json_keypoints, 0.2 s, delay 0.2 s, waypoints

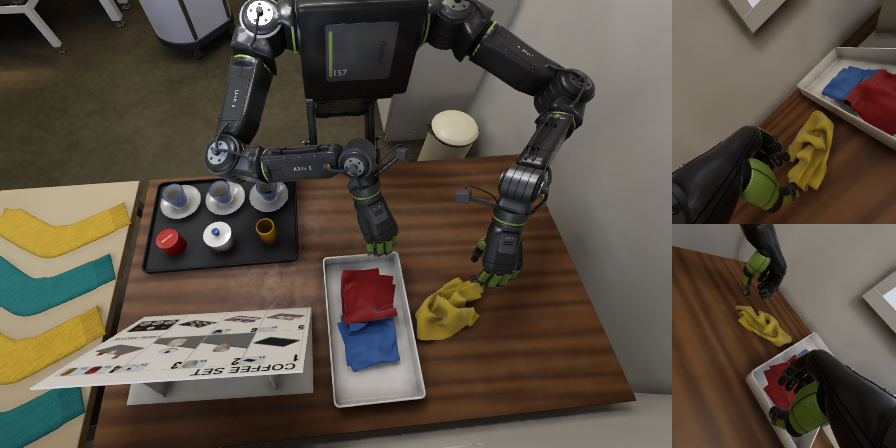R 488 10 131, -5 -2 -100, 91 42 -5, 30, tips 15 24 124, 21 70 125, 4 69 125, -12 70 122, -28 72 109. L 585 228 124, -1 0 -100, -98 18 1, 31, tips 15 -24 124, 21 -70 125, 4 -70 125, -13 -70 122, -27 -72 109. Base. Camera 776 -124 802, -44 5 -90, 9 100 1
{"right": {"points": [493.5, 12.4, 251.2, 464.8, -0.7, 132.7, 510.3, 20.5, 130.0], "thumb": [15.1, 24.2, 124.3], "index": [20.7, 69.6, 125.3], "middle": [4.2, 69.3, 125.3], "ring": [-12.5, 70.2, 121.6], "little": [-27.9, 72.1, 109.5]}, "left": {"points": [586.0, 227.7, 244.0, 560.1, 232.1, 124.2, 609.8, 223.3, 123.7], "thumb": [14.9, -24.1, 124.3], "index": [20.9, -69.6, 125.3], "middle": [4.2, -69.7, 125.1], "ring": [-12.7, -70.5, 121.6], "little": [-27.2, -72.3, 109.3]}, "base": [0.0, 0.0, 0.000]}

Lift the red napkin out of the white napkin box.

{"right": {"points": [514.2, 14.9, 246.2, 485.3, 2.3, 127.7, 530.6, 23.6, 125.0], "thumb": [15.0, 23.8, 124.8], "index": [20.7, 69.8, 125.4], "middle": [4.2, 69.3, 125.6], "ring": [-12.5, 69.8, 121.6], "little": [-27.8, 72.6, 109.5]}, "left": {"points": [585.6, 228.4, 243.3, 560.9, 232.8, 123.3, 610.4, 223.8, 123.3], "thumb": [15.2, -24.8, 124.1], "index": [21.1, -70.3, 125.3], "middle": [4.2, -69.6, 125.1], "ring": [-12.8, -71.1, 121.7], "little": [-27.0, -72.1, 109.3]}, "base": [0.0, -0.1, 0.000]}
